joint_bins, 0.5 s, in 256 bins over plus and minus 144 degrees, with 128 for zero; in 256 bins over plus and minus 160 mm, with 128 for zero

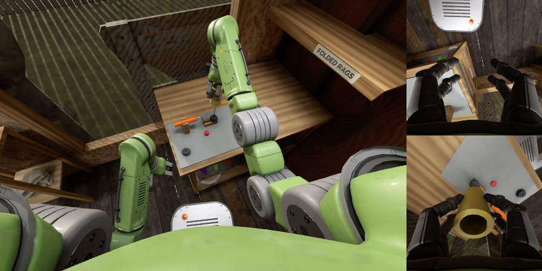R joints -9 22 75 17 117 151 -24, 595 -117 1014, 0 0 -100, -87 50 0, 34, tips 19 -25 146, 18 25 146, -18 26 146, -18 -27 146. L joints -11 -56 65 108 108 162 29, 290 157 877, 0 0 -100, 0 100 0, 58, tips 18 37 147, 18 -37 147, -18 -37 147, -18 37 147. Torso joints 689. Base. Camera 99 -6 1518, 49 -5 -87, -10 -100 0

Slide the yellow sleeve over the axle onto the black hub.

128 124 124 135 131 124 131 39 128 128 128 129 127 128 129 127 128 128 128 128 128 128 128 128 128 128 128 117 128 128 128 128 128 128 128 128 128 128 128 128 128 128 128 128
